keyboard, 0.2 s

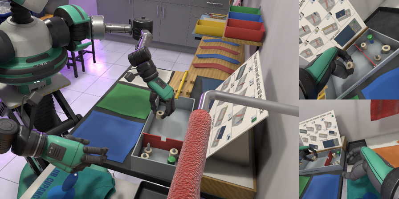R -131 483 458, 43 62 66, 84 0 -55, 50, tips 15 14 125, 24 79 126, 6 79 125, -10 40 66, -21 39 60. L 62 536 691, -3 100 1, -90 -4 43, 19, tips 14 -29 124, 23 -62 125, 6 -64 125, -10 -43 56, -22 -42 51. Base. Camera 664, 3 57 82, 100 -4 0

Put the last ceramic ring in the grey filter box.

L> a17 f1 s39 e5 x15
